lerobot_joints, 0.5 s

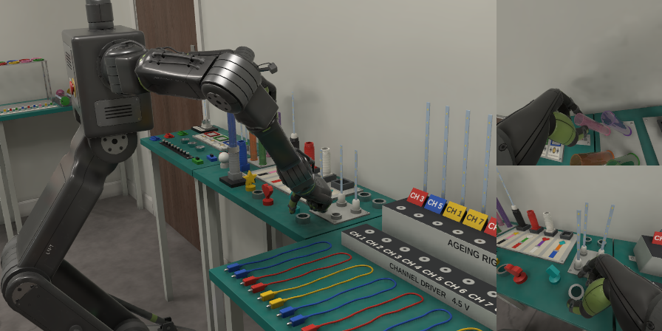R joints 96 68 -145 100 38 11 86, 427 -281 793, -8 57 -82, 99 13 0, 30, tips 15 16 124, 15 78 125, 6 44 74, -10 40 66, -21 39 60. L joints 68 45 -71 94 39 -86 79, 577 278 911, 0 0 -100, -84 -54 0, 8, tips 16 -31 124, 16 -64 125, 7 -43 65, -10 -40 58, -21 -40 53. Torso joints 415. Base. Camera -184 -1518 1352, 34 89 -31, 93 -37 -6
{"right_j1.pos": 95.6, "right_j2.pos": 67.7, "right_j3.pos": -144.9, "right_j4.pos": 99.9, "right_j5.pos": 37.8, "right_j6.pos": 10.6, "right_j7.pos": 86.0, "right_grip.pos": 31, "right_thumb_x.pos": 15.1, "right_thumb_y.pos": 15.7, "right_thumb_z.pos": 124.4, "right_index_x.pos": 15.4, "right_index_y.pos": 77.6, "right_index_z.pos": 125.4, "right_middle_x.pos": 5.9, "right_middle_y.pos": 43.9, "right_middle_z.pos": 74.0, "right_ring_x.pos": -9.8, "right_ring_y.pos": 39.9, "right_ring_z.pos": 66.0, "right_little_x.pos": -21.0, "right_little_y.pos": 38.7, "right_little_z.pos": 59.7, "left_j1.pos": 68.3, "left_j2.pos": 45.2, "left_j3.pos": -71.4, "left_j4.pos": 94.2, "left_j5.pos": 38.7, "left_j6.pos": -86.4, "left_j7.pos": 78.6, "left_grip.pos": 8, "left_thumb_x.pos": 15.6, "left_thumb_y.pos": -31.1, "left_thumb_z.pos": 124.1, "left_index_x.pos": 15.7, "left_index_y.pos": -64.4, "left_index_z.pos": 125.1, "left_middle_x.pos": 6.7, "left_middle_y.pos": -43.4, "left_middle_z.pos": 65.0, "left_ring_x.pos": -9.7, "left_ring_y.pos": -39.9, "left_ring_z.pos": 58.4, "left_little_x.pos": -21.3, "left_little_y.pos": -40.2, "left_little_z.pos": 52.9, "t1.pos": 415.0, "forward.pos": 0.0, "left.pos": 0.0, "turn_left.pos": 0.0}

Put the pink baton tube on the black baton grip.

{"right_j1.pos": 95.7, "right_j2.pos": 67.8, "right_j3.pos": -144.9, "right_j4.pos": 100.0, "right_j5.pos": 37.8, "right_j6.pos": 10.6, "right_j7.pos": 86.0, "right_grip.pos": 31, "right_thumb_x.pos": 15.1, "right_thumb_y.pos": 16.1, "right_thumb_z.pos": 124.3, "right_index_x.pos": 15.4, "right_index_y.pos": 77.0, "right_index_z.pos": 125.3, "right_middle_x.pos": 5.9, "right_middle_y.pos": 44.0, "right_middle_z.pos": 74.0, "right_ring_x.pos": -9.9, "right_ring_y.pos": 39.9, "right_ring_z.pos": 65.9, "right_little_x.pos": -20.7, "right_little_y.pos": 38.7, "right_little_z.pos": 59.8, "left_j1.pos": 74.5, "left_j2.pos": 45.6, "left_j3.pos": -69.7, "left_j4.pos": 98.1, "left_j5.pos": 43.6, "left_j6.pos": -93.9, "left_j7.pos": 77.6, "left_grip.pos": 0, "left_thumb_x.pos": 15.5, "left_thumb_y.pos": -43.0, "left_thumb_z.pos": 120.1, "left_index_x.pos": 17.4, "left_index_y.pos": -52.1, "left_index_z.pos": 121.7, "left_middle_x.pos": 6.7, "left_middle_y.pos": -44.3, "left_middle_z.pos": 63.0, "left_ring_x.pos": -9.7, "left_ring_y.pos": -41.1, "left_ring_z.pos": 56.6, "left_little_x.pos": -21.4, "left_little_y.pos": -41.1, "left_little_z.pos": 51.2, "t1.pos": 414.9, "forward.pos": 0.0, "left.pos": 0.0, "turn_left.pos": 0.0}
